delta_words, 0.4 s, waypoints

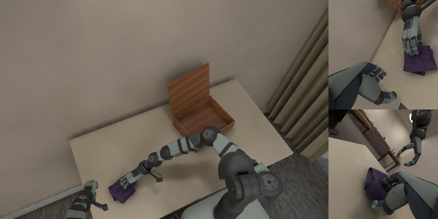R -133 1350 440, -26 96 -13, -85 -29 -43, 42, tips 12 12 104, 18 67 105, 3 67 105, -11 67 102. L -280 1253 369, -1 100 1, 5 1 -100, 45, tips 13 -10 104, 17 -68 105, 4 -68 105, -11 -68 102. Base. Camera 1375, 2 83 55, 100 -3 0

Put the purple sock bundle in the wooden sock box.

R left 2 down 9 near 2 tipleft 1 close 1t500500500i500500500 L right 1 up 1t500500500i500500500m500500499r500500500 B500500500
